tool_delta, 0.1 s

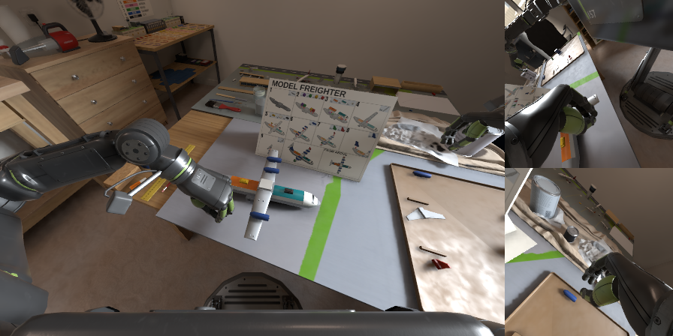R 624 352 404, -1 100 -1, 22 1 97, 13, tips 15 33 125, 24 61 126, 6 61 125, -10 40 66, -21 39 60. L -84 381 179, 0 100 0, -97 0 25, 0, tips 15 -42 123, 24 -51 125, 6 -50 125, -10 -42 60, -21 -41 54. Base. Head 0 49. Camera 533, 0 76 65, 100 0 0

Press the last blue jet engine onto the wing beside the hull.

R480507533500499513499t500500500i501500500m500499501r500500501l500500499 L500500500t500498499i499502499m500501499r500500500l500500500 B500500500
